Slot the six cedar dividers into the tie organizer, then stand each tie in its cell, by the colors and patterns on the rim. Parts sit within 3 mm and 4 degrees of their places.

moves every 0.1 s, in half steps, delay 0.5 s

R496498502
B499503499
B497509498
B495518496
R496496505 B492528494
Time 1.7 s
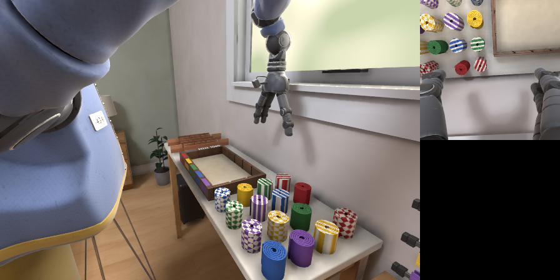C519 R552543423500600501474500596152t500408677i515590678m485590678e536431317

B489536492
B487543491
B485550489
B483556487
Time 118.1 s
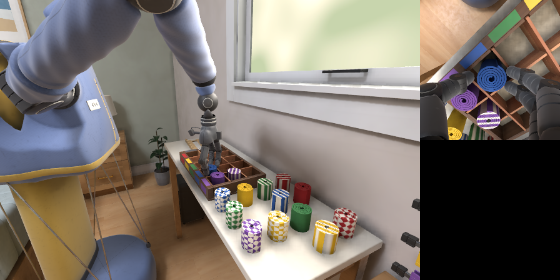C519 R495589435501600500538500592056t500460677i515538678m485539678e475460338

R528484414e452508432
R530496406e450518429
R530496408e452520432
R529498407e452522437
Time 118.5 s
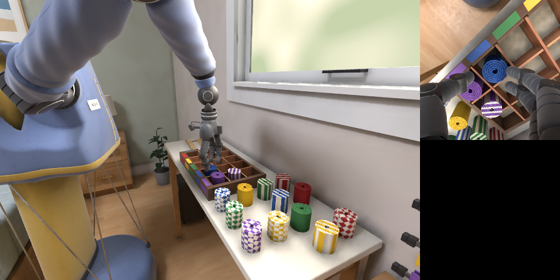C519 R497581430501600500538499592056t500460677i515538678m485539678e470457332

R529496407e452522441
R529498407e451520444
R529498407e454520449
R529498407e460524457
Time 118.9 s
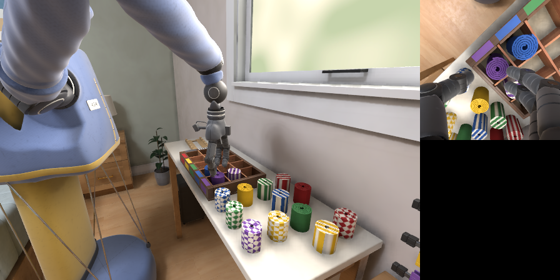C519 R504579407500600501538499593056t500460677i515538678m485539678e459459317

R531496408e461522459
R529496407e465520466
R530498408e466518468
R528500414e470518473
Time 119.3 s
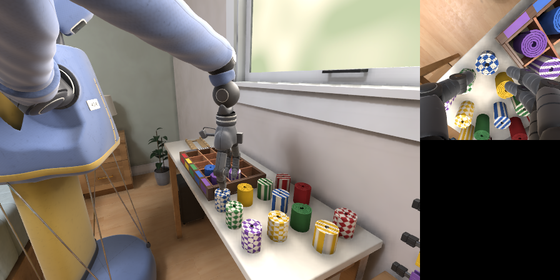C519 R510579388500600501538499592056t500460677i515538678m485539678e448463304

R525502422e475516477
R516508444
R509512469
R503508487
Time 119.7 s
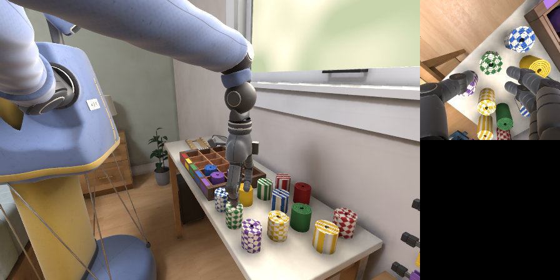C519 R517579367500600501538499593056t500460677i515538678m485539678e439467296

hold
hold
R498512501
R500530500
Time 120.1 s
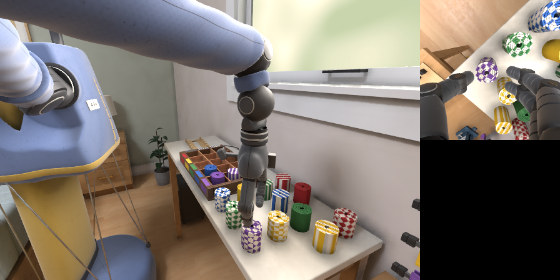C519 R521582353500600501538499592057t500460677i515538678m485539678e435470292

R498534501
R496530502
R497520504
R499508503
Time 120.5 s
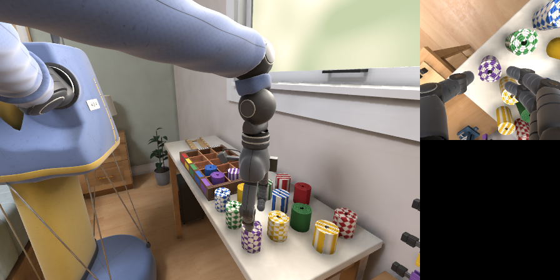C519 R522585353500600500538500592057t500460677i515538678m485539678e436471292

R498500501
hold
hold
hold
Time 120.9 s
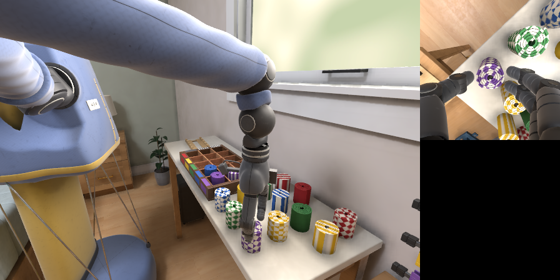C519 R522591353500600500538500592057t500460677i515538678m485539678e437474292

Rt500505500i500495500m500495500
hold
Rt500505500i500495500m500495500
Rt500505500i500495500m500495500
Rt500499500i500499500m500495500
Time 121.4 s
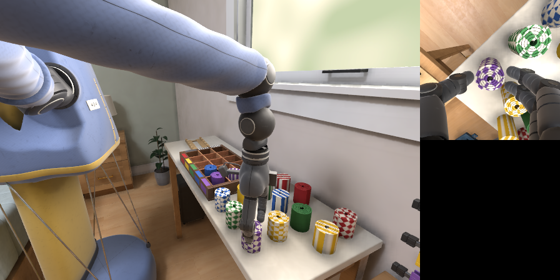C519 R522591353501600500538500592055t500461677i515538678m485538678e437474292

Rt500501500m500499500
Rt500506499i500496499m500497499
Rt500512497i500493498m500494498
Rt500513497i500491498m500491498
Ri500491498
R496488502t500512497i500490498m500491498e502494504
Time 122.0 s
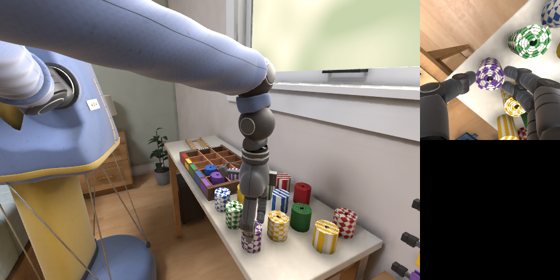C519 R522591353501600500538500592046t500465677i515533678m485533678e437474292

R496470502e496488502
R499444503e494484501
R499418503e488476499
R502414521e500468509
R507428553e523464527
R511452582e545466544
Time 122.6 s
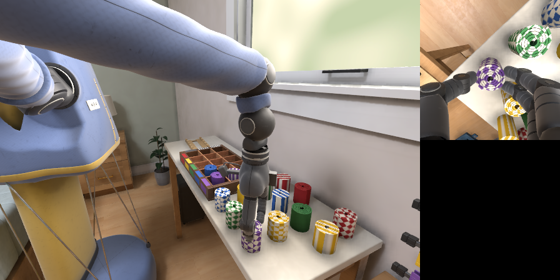C519 R521590353500600500538500592044t500466676i515533678m485533678e436473292

R515476600e559474553
R516492606e562480556
R516496606e561482558
R513498605e558482560
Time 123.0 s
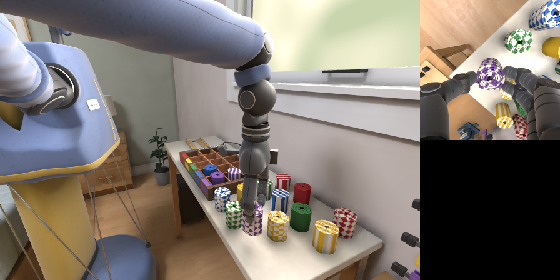C519 R522572358501600500538499592044t500466676i515532678m485532678e437466295

R513496605e558486565
R513496605e559492567
R516498606e557492567
R516496606e554492571
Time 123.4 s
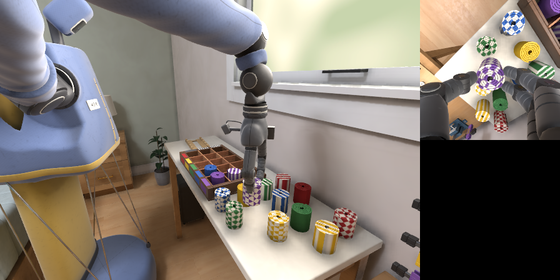C519 R526570377500600499538500592044t500466676i515532678m485532678e450459308

R515496605e551494573
R514500603e549498574
R513508596
R510516576
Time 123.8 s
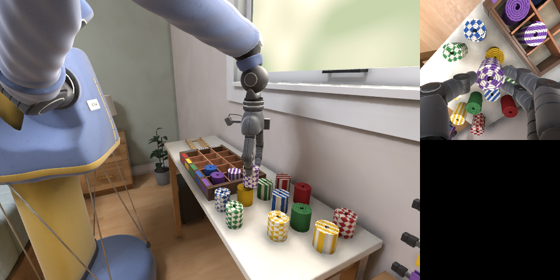C519 R530570404500600499538500592044t500466676i515532678m485532678e463455324

R504524543
R500522518
hold
hold
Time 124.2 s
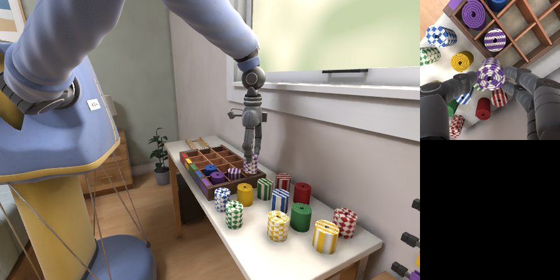C519 R534570424500600499538501592044t500466676i515532678m485532678e474454341

hold
hold
R499524503
R499550503e514528506
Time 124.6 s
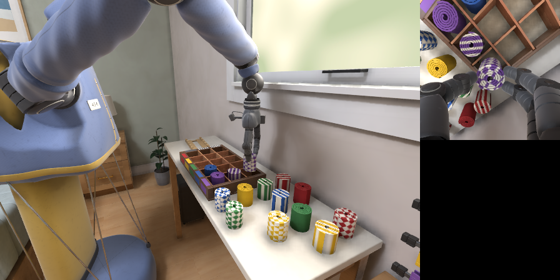C519 R535575432500600500538500592044t500466676i515532678m485532678e478456345

R500556500
R498546501
R496530502
R496516502
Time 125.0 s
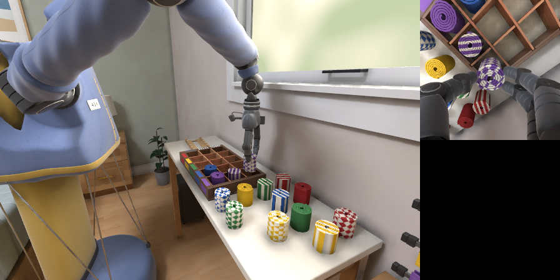C519 R535577432501600500538500592044t500466676i515532678m485532678e479458345

R498506501
hold
hold
R498502501t500506499i500495499m500495499
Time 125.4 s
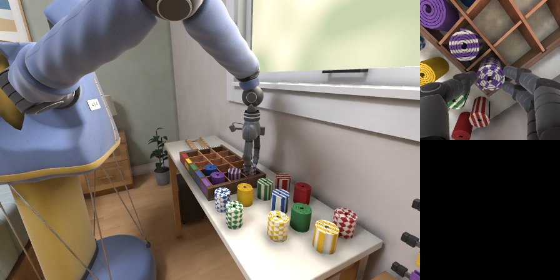C519 R535588432500600500538500592044t500466676i515532678m485532678e481463346

Rt500499500i500499500m500499500
Rt500498500i500501500m500501500
Rt500497500i500503500m500503500
Rt500497500i500504500m500504500
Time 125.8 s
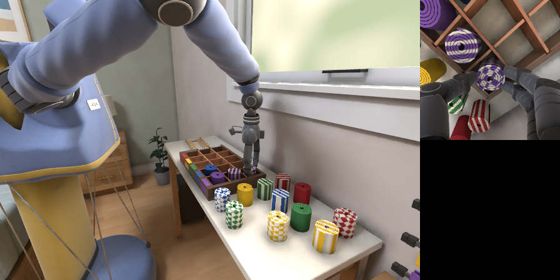C519 R535589432501600500538500592044t500467676i515533678m485533678e481464346

Rt500495500i500505500m500505500
hold
Ri500504500m500504500
R499486503i500502500m500501500
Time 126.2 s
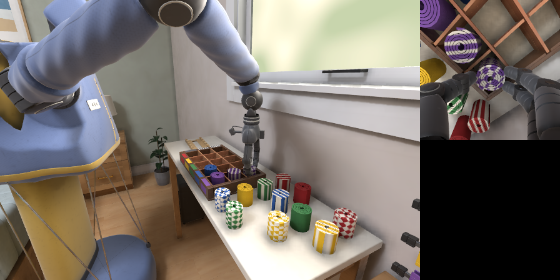C519 R535589432500600500538500592048t500464676i515535678m485535678e481464346

R498468501i500501500
R503454485i500499500e486480487
R512452458e478478475
R524462429e474486462
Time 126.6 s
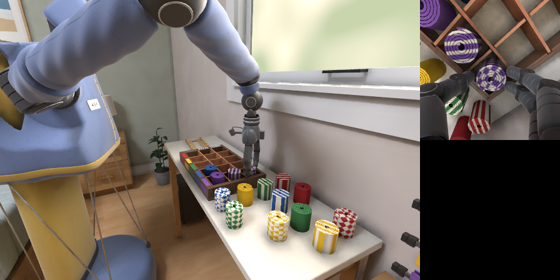C519 R535589432500600500538500592057t500460676i515539678m485539678e481464346

R532480409e474502453
R536492403e474508453
R538498399e475510456
R538498402e478510462
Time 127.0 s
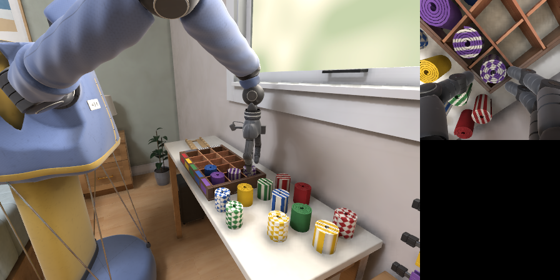C519 R537581428501600500538500592057t500460676i515539678m485539678e478460343

R533500407e484514468
R526504424e487514475
R517512451e495514487
R508512476
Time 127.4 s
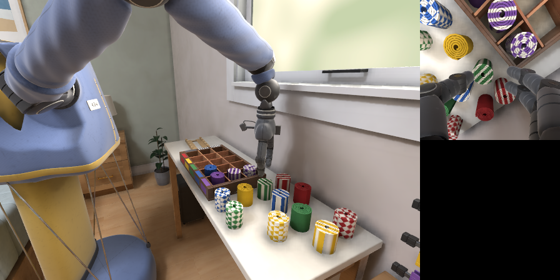C519 R545579406500600501538499592057t500460676i515539678m485539678e472460332

R501504493
R498498501
hold
hold
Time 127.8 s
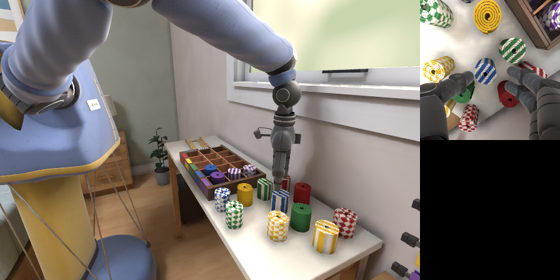C519 R552582389500600501538499592057t500460676i515539678m485539678e468462326

R498514501
R498530501
R498534501
R499528503
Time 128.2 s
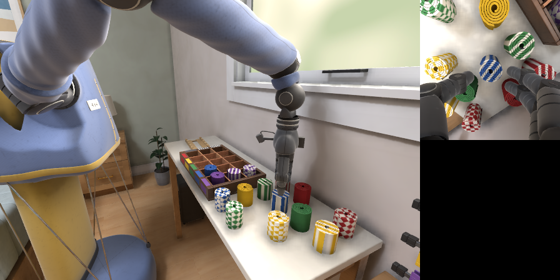C519 R552582388501600500538500592057t500460676i515539678m485539678e468462326

R496520502
R496510502
hold
hold
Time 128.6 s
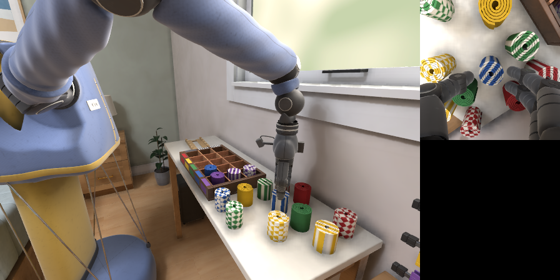C519 R552589388500600500538500592057t500460676i515539678m485539678e469465326

hold
Rt500504500i500495500m500495500
hold
Rt500505500i500495500m500495500
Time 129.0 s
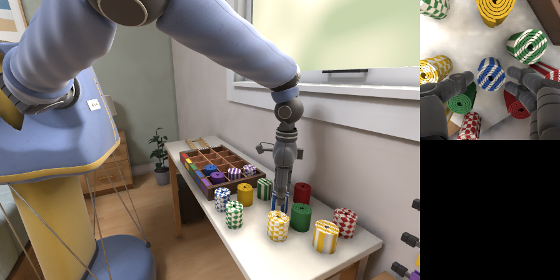C519 R552591388501600500538500592056t500460676i515538678m485538678e470467326

Rt500504500i500495500m500495500
Rt500504500i500495500m500495500
Rt500499500i500501500m500499500
Rt500504499i500497499m500498499
Rt500509498i500494499m500495499
Rt500513497i500491498m500492498
Rm500492498
R496488502t500512497i500490498m500491498
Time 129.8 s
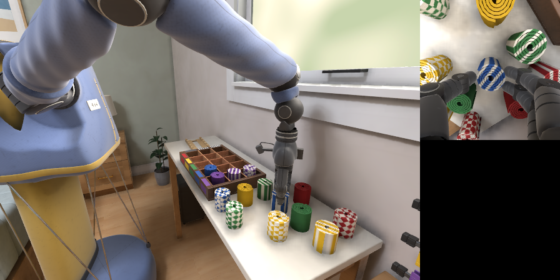C519 R552591388501600500538500592046t500465676i515533678m485533678e470467326

R496472502
R498446501e493474504
R498420501m500491498e488462504
R487412518e488462504
R467426541e493468508
R451452563e499478512
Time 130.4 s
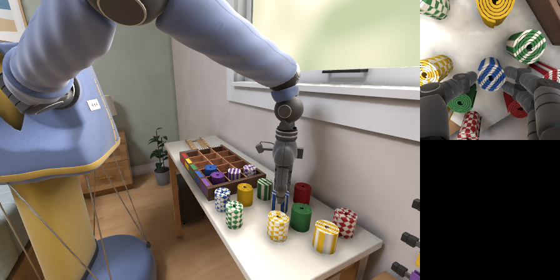C519 R552589388501600500538500592044t500466676i515533678m485532678e469466325

R441476577e506488515
R437492584e512496519
R436498586e515500521
R434498586e516498523
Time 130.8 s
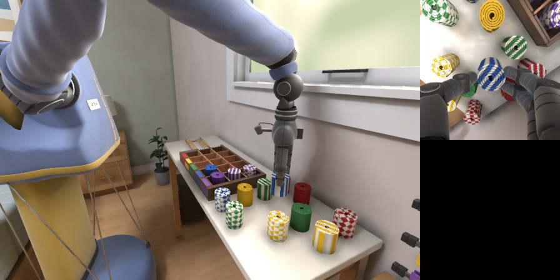C519 R547571394501600500538499592044t500466676i515533678m485532678e466457326

R432498586e516494528
R433498584
R434498586
R437500584
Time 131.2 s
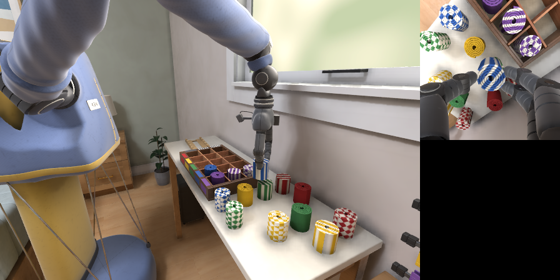C519 R534570412501600499538500592044t500466676i515533678m485532678e468454330

R441506577e525502539
R454516559e522504534
R473526536e517514520
R488524515
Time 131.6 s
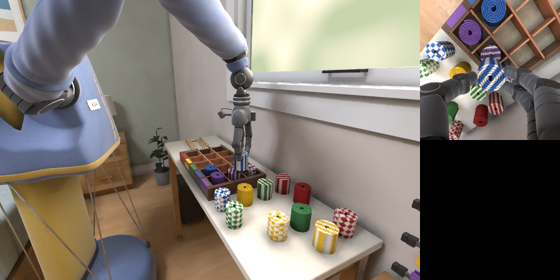C519 R521570428501600499538500592044t500466676i515533678m485532678e472453337

hold
hold
hold
R497496504500498500500
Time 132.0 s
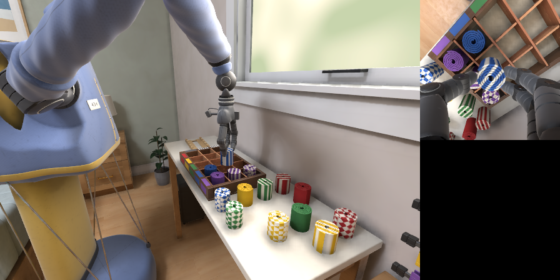C519 R512574441501600499538500592044t500466676i515533678m485532678e476453345

hold
R498498501
R498512501
R499536503
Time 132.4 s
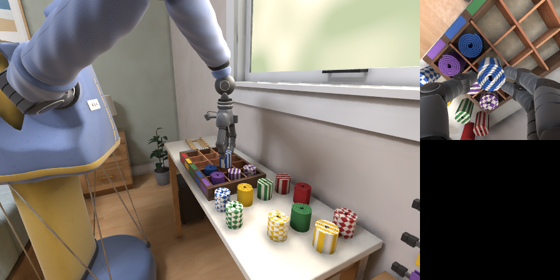C519 R511575442501600500538500593044t500466676i515533678m485532678e477454345

R499552503
R498552501
R498538501e510522502
R498524501
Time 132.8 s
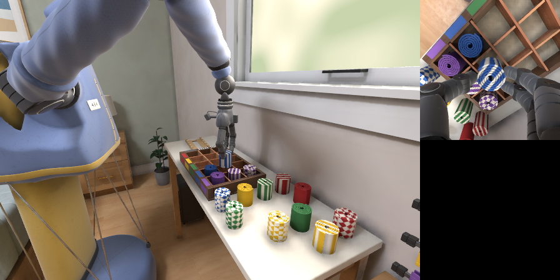C519 R511576442500600500537500593044t500466676i515533678m485532678e477455345

R496510502
R496502502
hold
hold
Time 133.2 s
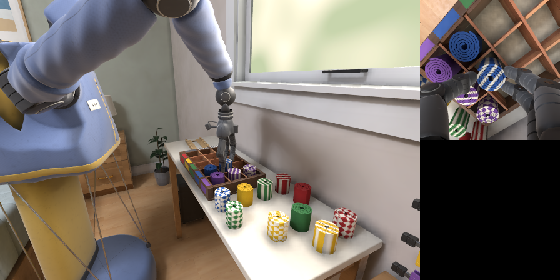C519 R512588442500600500537500593044t500466676i515533678m485532678e481461347

Rt500506499i500495499m500495499
Rt500500501i500499500m500499500
Rt500498500i500502500m500502500
Rt500498500i500503500m500503500
Rt500497499i500504500m500504500
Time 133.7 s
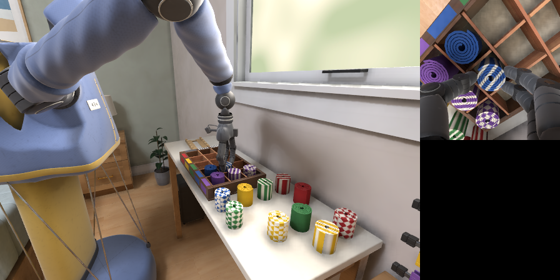C519 R512589442500600500537500593045t500465677i515533678m485533678e481462347

Rt500496500i500504500m500504500
Rt500497500
Ri500502500m500502500
R498488501
R498472501m500501500
R506458490
R519452470
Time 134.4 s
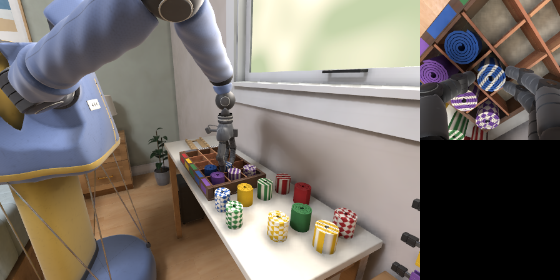C519 R512589442500600500537500593055t500460676i515538678m485537678e481462347

R534460447e473486460
R547478429500502500500e472496454
R554490421e474506453
R555496418e477512455
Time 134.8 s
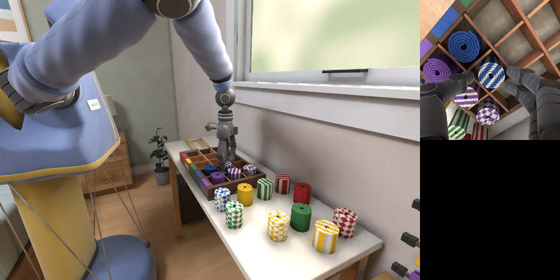C519 R513583440501600500537500593056t500460677i515539678m485538678e479459345

R555498418e480514461
R555498418e480510465
R552496417e483510471
R554494416e485510474
